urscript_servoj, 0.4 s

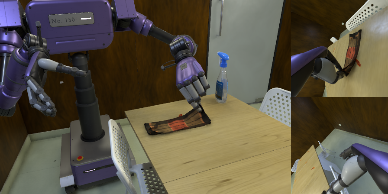R joints 35 15 -35 132 4 -95 125, 757 -70 977, 55 74 -39, 64 -68 -37, 168, tips 26 -19 216, 37 182 218, 7 183 219, -22 184 213, -49 181 180. L joints 35 56 -30 114 35 -59 -1, 830 500 811, 39 33 -86, -80 58 -14, 0, tips 27 -69 216, 29 -96 218, 12 -78 109, -17 -75 98, -39 -73 89. Torso joints 367. Camera 1632 -2 1272, -88 26 -40, 31 95 -6
servoj([0.6161, 0.2574, -0.6031, 2.3024, 0.0668, -1.6551, 2.1746]) # right
rq_move(0) # right
set_thumb([0.026, -0.019, 0.216]) # right
set_index([0.037, 0.182, 0.218]) # right
set_middle([0.007, 0.183, 0.219]) # right
set_ring([-0.022, 0.184, 0.213]) # right
set_little([-0.049, 0.181, 0.180]) # right
servoj([0.6074, 0.9853, -0.5267, 1.9957, 0.6059, -1.0302, -0.0248]) # left
rq_move(255) # left
set_thumb([0.027, -0.069, 0.216]) # left
set_index([0.029, -0.096, 0.218]) # left
set_middle([0.012, -0.078, 0.109]) # left
set_ring([-0.017, -0.075, 0.098]) # left
set_little([-0.039, -0.073, 0.089]) # left
set_torso([0.367])

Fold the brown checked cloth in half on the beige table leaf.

set_thumb([0.026, -0.018, 0.216]) # right
servoj([0.5975, 0.9876, -0.5263, 1.9944, 0.6014, -1.0206, -0.0236]) # left
set_thumb([0.028, -0.076, 0.214]) # left
set_index([0.029, -0.089, 0.215]) # left
set_middle([0.012, -0.078, 0.110]) # left
set_ring([-0.018, -0.076, 0.097]) # left
set_little([-0.038, -0.073, 0.089]) # left
